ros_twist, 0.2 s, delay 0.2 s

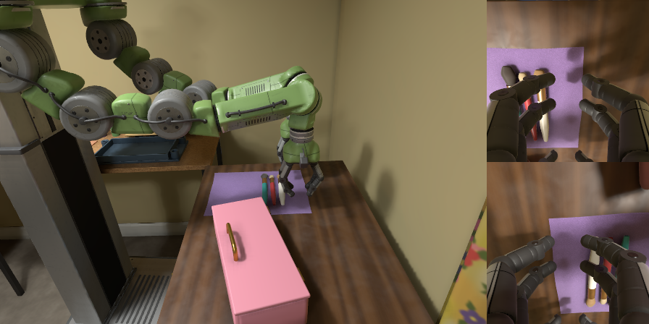R 662 -67 59, 0 0 -100, -100 -4 0, 31, tips 18 -23 147, 18 23 147, -18 23 147, -18 -23 147. L 656 86 61, 0 1 -100, 100 4 0, 31, tips 18 24 147, 18 -23 147, -18 -23 147, -18 23 147. Base. Camera 607 -757 512, -12 88 -47, 99 10 -7

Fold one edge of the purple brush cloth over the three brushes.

right_twist: {linear: {x: 0.006, y: 0.019, z: -0.084}, angular: {x: 0.00, y: 0.01, z: 0.03}}
right_gripper: {position: 0.031}
right_thumb: {thumb_x: 0.000, thumb_y: 0.000, thumb_z: 0.000}
right_index: {index_x: 0.000, index_y: 0.000, index_z: 0.000}
right_middle: {middle_x: 0.000, middle_y: 0.000, middle_z: 0.000}
right_ring: {ring_x: 0.000, ring_y: 0.000, ring_z: 0.000}
left_twist: {linear: {x: -0.001, y: 0.009, z: -0.088}, angular: {x: -0.04, y: -0.02, z: 0.03}}
left_gripper: {position: 0.031}
left_thumb: {thumb_x: 0.000, thumb_y: 0.000, thumb_z: 0.000}
left_index: {index_x: 0.000, index_y: 0.000, index_z: 0.000}
left_middle: {middle_x: 0.000, middle_y: 0.000, middle_z: 0.000}
left_ring: {ring_x: 0.000, ring_y: 0.000, ring_z: 0.000}
cmd_vel: {linear: {x: 0.000, y: 0.000}, angular: {z: 0.00}}
